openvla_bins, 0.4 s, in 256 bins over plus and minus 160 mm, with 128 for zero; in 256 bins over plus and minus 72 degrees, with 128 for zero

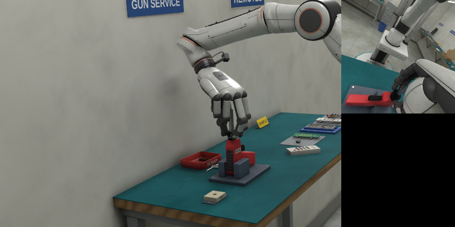R 180 51 1593, 8 98 20, 56 12 -82, 23, tips 13 44 175, 35 86 177, 10 89 178, -13 60 80, -31 59 72. Base. Camera 1305, -7 -98 -20

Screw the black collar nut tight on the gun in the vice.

127 120 126 125 87 120 107 133 114 129 127 145 129 127 142 128 127 126 138 128 126 135 128 128 128
